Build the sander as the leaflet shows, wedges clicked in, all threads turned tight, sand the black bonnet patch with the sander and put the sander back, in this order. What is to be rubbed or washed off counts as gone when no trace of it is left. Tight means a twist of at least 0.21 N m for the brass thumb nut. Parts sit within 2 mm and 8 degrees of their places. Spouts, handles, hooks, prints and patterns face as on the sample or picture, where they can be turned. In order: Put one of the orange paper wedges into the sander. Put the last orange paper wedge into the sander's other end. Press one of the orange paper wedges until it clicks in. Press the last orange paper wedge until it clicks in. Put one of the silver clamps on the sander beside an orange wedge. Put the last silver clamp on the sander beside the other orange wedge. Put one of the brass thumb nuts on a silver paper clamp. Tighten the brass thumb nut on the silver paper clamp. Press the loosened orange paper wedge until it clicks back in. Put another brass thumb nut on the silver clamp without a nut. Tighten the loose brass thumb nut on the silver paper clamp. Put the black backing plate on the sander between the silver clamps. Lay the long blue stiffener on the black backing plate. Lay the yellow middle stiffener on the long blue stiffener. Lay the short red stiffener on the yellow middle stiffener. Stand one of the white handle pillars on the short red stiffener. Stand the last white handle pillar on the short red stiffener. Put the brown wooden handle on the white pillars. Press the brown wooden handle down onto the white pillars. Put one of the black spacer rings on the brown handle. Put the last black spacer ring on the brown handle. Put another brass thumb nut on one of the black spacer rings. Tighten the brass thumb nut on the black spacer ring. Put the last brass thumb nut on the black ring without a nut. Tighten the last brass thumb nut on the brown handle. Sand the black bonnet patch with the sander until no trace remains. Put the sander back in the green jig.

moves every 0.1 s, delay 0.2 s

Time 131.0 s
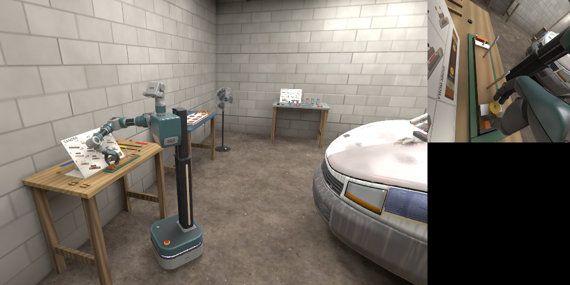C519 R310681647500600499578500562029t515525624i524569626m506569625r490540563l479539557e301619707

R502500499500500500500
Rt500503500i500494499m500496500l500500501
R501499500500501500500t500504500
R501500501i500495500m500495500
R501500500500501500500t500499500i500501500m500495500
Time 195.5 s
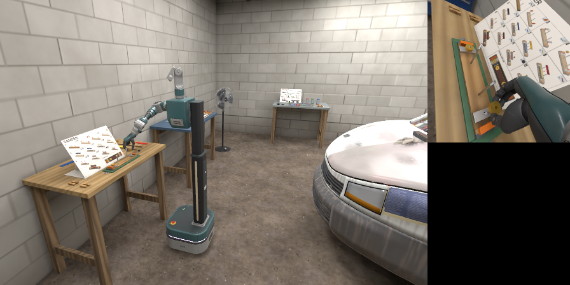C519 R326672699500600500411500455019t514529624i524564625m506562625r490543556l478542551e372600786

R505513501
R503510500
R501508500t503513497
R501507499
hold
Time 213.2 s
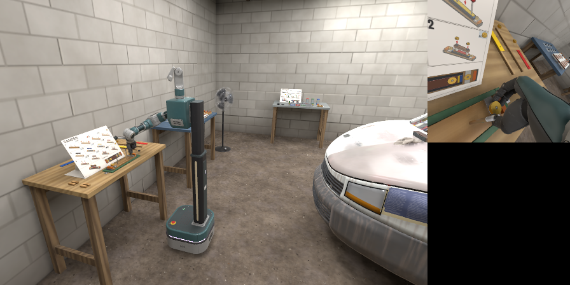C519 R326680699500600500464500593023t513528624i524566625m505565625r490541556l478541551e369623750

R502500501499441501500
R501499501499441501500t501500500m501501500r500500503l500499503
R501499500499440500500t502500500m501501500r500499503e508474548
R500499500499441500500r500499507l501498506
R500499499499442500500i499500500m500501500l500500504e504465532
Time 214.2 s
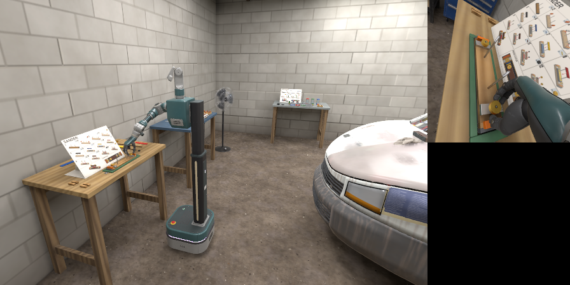C519 R326680700500600501424501436030t514524624i523569626m506569625r490540564l478540558e374603787

hold
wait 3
R500499498
hold
hold
hold
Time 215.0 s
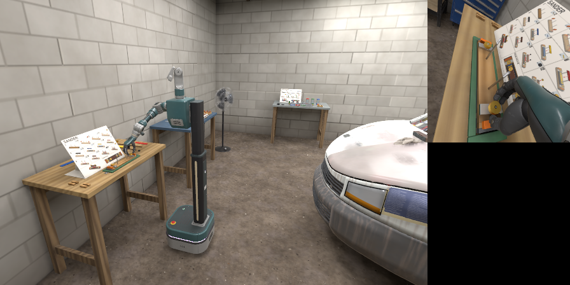C519 R326680700500600499425500434030t514524624i523569626m506569625r490540566l479540559e374602788

R501500499t501504500i500495500m500496500
R501501499501499500500
R501501499501500500500i500494500m500496501
R501500498t500498500i500499499m500496500
Rm500495500
R501500499500504500500t500499500m500495500
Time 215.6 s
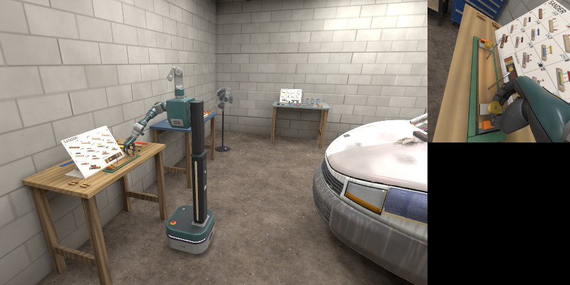C519 R326680700500600500426500433023t515527624i524565626m506565625r490540566l479540559e373601787

R502501499501522500500t501504500i500498500m500499499
R503501499501542500500t501511498i499495499m500496497r500500498l500500498
R503500498501554500500t501511498r500500497e499536476
R501500498500558500500t501511497i499494498m500493497r500500497l501500497
R500500498501560501500t502513496i499493498m500492497r500500497e492527457
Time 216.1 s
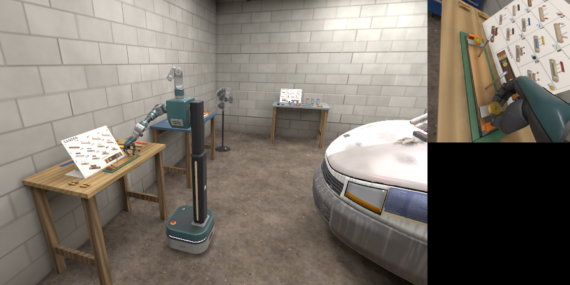C519 R326680699501600501410501456022t515527624i524565625m506563625r490540565l479540559e374608786

R500500498501560501500t502515496i499492498m500492497r500500497l501500498
R500500498502559500500t503518495m500491497r500500497l500500498
R501500498501559500500t504520494i499492498m500490496r500500497l500500498e499523446
R501500497501559500500l500500498
R501500497501556500500r500501497l500501498e494499451
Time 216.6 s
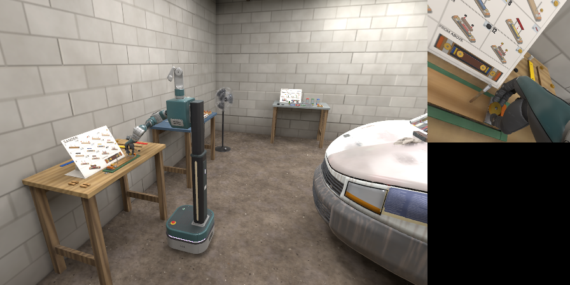C519 R326680699500600499415500552020t513528624i524563625m506562625r490540561l479540555e372623766

R501499497501540499500i498492497m499490496l500501498e491487467
R500499498501519500500
Rt505518494i498491497r499501499l500501499
hold
hold
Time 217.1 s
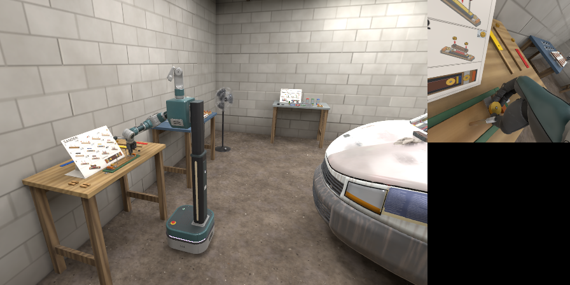C519 R326681699500600501474499596019t513529624i524563625m506563625r491541557l479541552e370624747

Rt502511497i499494498m500494497
R500500498500499500500t500502500i500499500m500499500
Rt500499500i500501500m500501500
R501500498499495500500t500499500i500501500m500501500
R501500499499477500500t500498500i500502500m500501500e496491519
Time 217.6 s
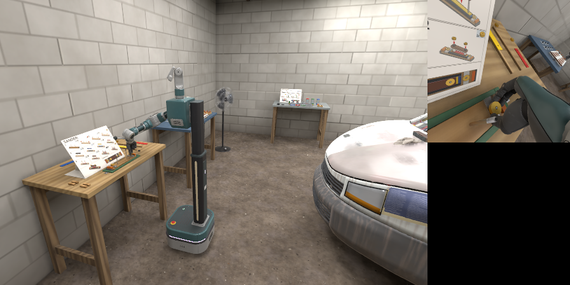C519 R326680699500600501474499596021t514528624i524564625m506564625r490542556l478542551e370624747

R501500500499456500500t500497500i500502500m500502500e498491536
R501499501500444500500t500498500e506500547
R501499501500441500500
R501499501499441500500m500502500r500500502l500499502
R500499501499441500500t501499500i500501500r501498503l500498504
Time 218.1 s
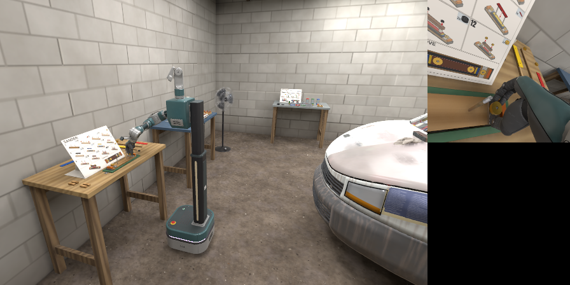C519 R326681699500600500424500565027t514525624i524567625m505567626r490542556l478542551e370622759

R500500501499441500500m501502500r500499505l500499503e507473548
R500500500499441500500i500501500l501498503
R500499500499442500500r500500502l501498503e504465533
R500499499498446500500r500500502l501499503
R498498499498464501500r500500502
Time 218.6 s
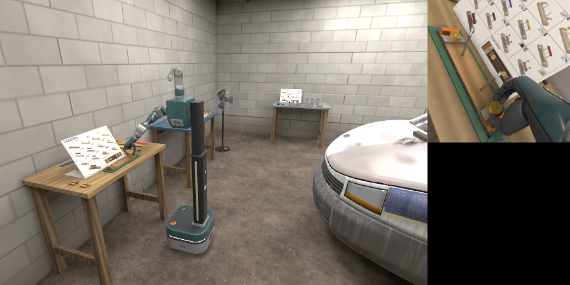C519 R327681699501600501405501469030t514524624i524569625m506569626r490540562l478539556e374612782

Rr500500502
R500499499500497500500r500500502l500500501
R501500500500500499500r500500502l500500501
Rr500500502
Rl500501501
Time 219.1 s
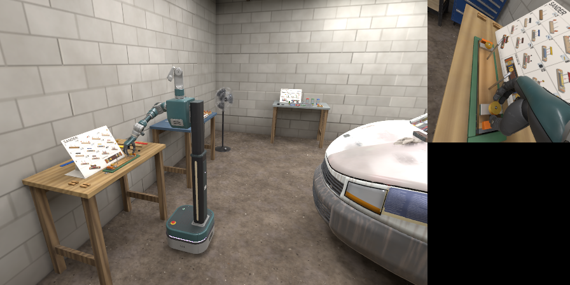C519 R326680699499600501426500432030t515524624i524569625m506570626r490540565l479538558e374602788

R500500499t500503501i500495500m500494500
R500500499500501500500
R500500499500502500500t500504500i500495500m500494499
Rt500505500i499501500m500494500
R501500499500501500500t500505500
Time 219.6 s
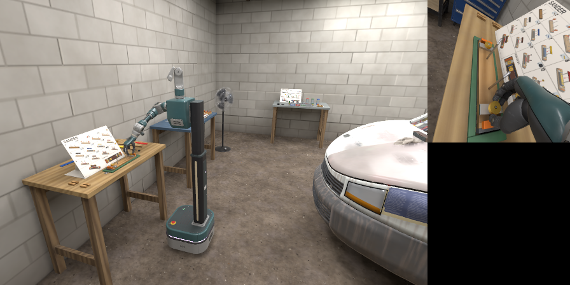C519 R326680700500600500426500433023t515527625i524566626m506564626r490540566l478539560e374602788

R501500499500501500500t501504499i499496499m500498499
R502501499500511500500t501511496i499492498m499495496r500500497l501500498e501508498
R502501499501532500500t502515495i499491498m499493496
R502500498501550500500i499491498r500500497l501500497e501534482
R501500498501558500500t502516495i499490497m500492497r500500497
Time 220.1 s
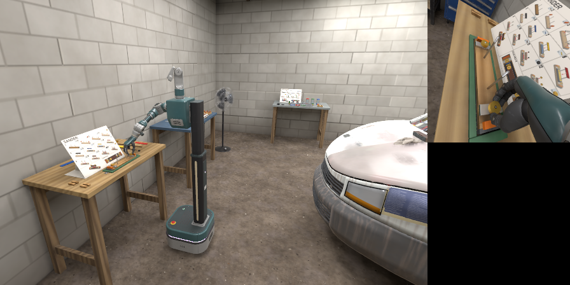C519 R326681700500600500419500442019t514530624i524565625m506562625r490540565l479539558e374604788

R501500498501559500500t503518494i499489497m500491496r500500497l500500498e493530460
R501500498501559500500t503519494m500491496r500500497l500500498
R500500498501559500500r500500497l500500498e494525449
R500500497501560500500t504520493i498490497l500501498
R500500497501559499500r500501497l500501498e499520444
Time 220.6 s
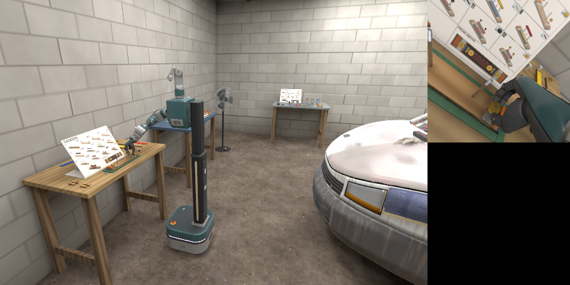C519 R327681700500600499406500535018t513530624i524564625m506562625r490540560l479539555e373619773

R500500497501558499500e498510447
R500500497501549499500t506520493l500501498e491491458
R500499498501529500500r499501499
R499499498501511500500
hold
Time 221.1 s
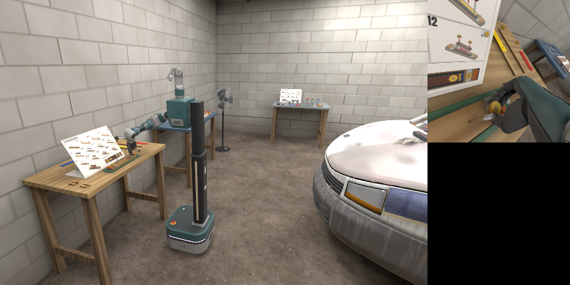C519 R327681699500600499471501596018t512530624i524563625m506562625r490541557l478541552e371626749

Rt507520494r500502499l500501499
Rt506517495i498491497m500492497r500501499
Rt502507498i499496499m500497499l501500500
R500500498500499500500t499500500i501500500m500501500r500499501l500499501
Rt500499500i500501500m500501500
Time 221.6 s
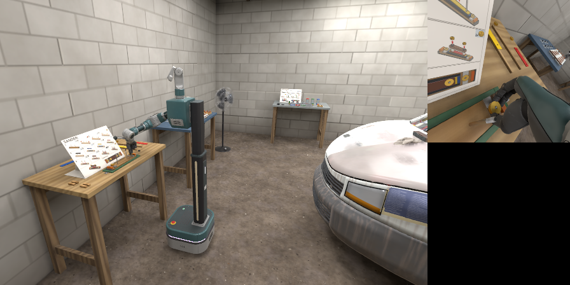C519 R327680699500600500475500597018t513530624i524564625m506562625r490543556l478542551e370624747

R500500499499497500500t500499500i500502500m500502500
R500500499499481500500t500498500i500502500m500502500e496491516
R500500500499459500500t500496500i500503500m500503500
R501499501500445501500t500497500e505499545
R501499501499441501500m500502499
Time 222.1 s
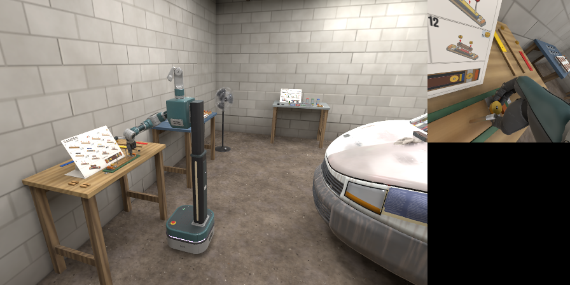C519 R326681699500600500459500591024t512527624i524567625m506566625r490542557l478541552e370624749

R502500501499442501500t501500500r500499502l501500501
R500499501499441501500t502500500m500502500r500500504l500500503
R500500500499441500500r500499503l500500504
R500499500499441500500t502500501r500499506e507471543
R500499500499442500500l501498504
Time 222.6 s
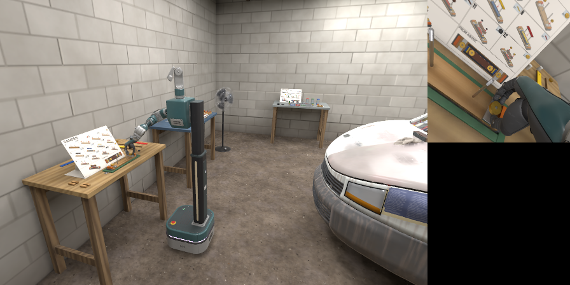C519 R326681699500600500401500514029t513525624i524569625m506569625r490541560l478541554e372619773

R500499499499444500500r500500504e500461524
R499499499498460501500l501499503
R498498499498481501500
R499499499499495500500r500500501
hold
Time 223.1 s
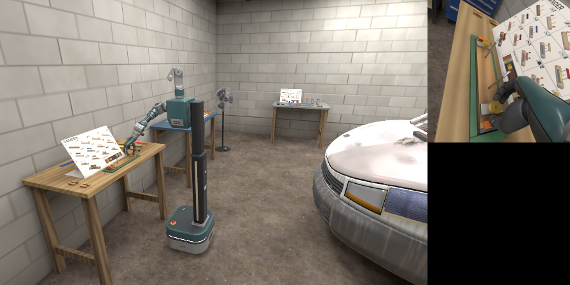C519 R326681700500600500424500435029t515525625i524569625m506569625r490540565l479539559e374603787

hold
Rt500505500i500496500m500497501
Rt500506500i500495500m500496501
R501500499500501500500t500506500i500495500m500495500
Rt500500499i499500500m500494500
R501500499501501500500t500500499m500494499
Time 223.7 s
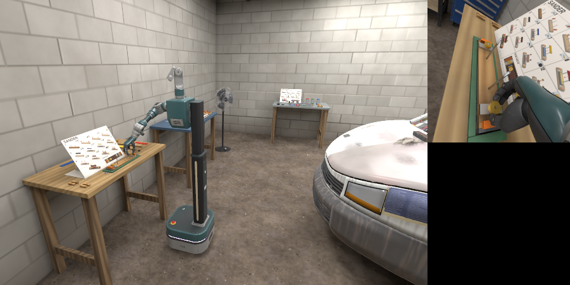C519 R326680700500600500425500433024t515528625i524566626m506567626r490540566l479539559e374602788

R501500499501505500500t501510497i499494498m500497498r500500499
R502501499501523500500t501517496i499490498m500495497r500500497l500500497
R502501499500543500500i499491498l501500497e502531487
R501500498500556500500t502516496i498490498m500494498r500500497
R500500498501559500500t504517495i498488497m499493497r500500497l501501498e494531463
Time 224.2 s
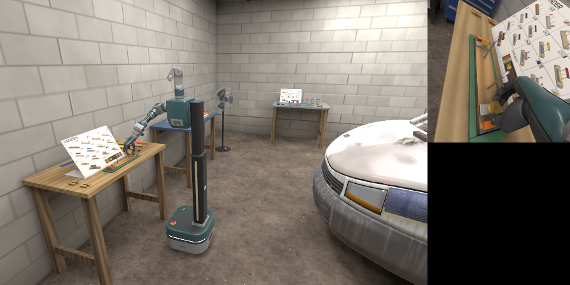C519 R326681700500600500418500443020t514529624i524566626m506563625r490540565l479539559e374605787

R500500498501560500500t505520494i498488496m499492497r500500497l500500498
R500500498502560500500t506522493i498488496m499492497r500500497l500500498e492525448
R500500498502560500500m500493497r500500497l500500498
R500500498502559499500l500501498
R500500498501558499500r500501498l500501498e501518447
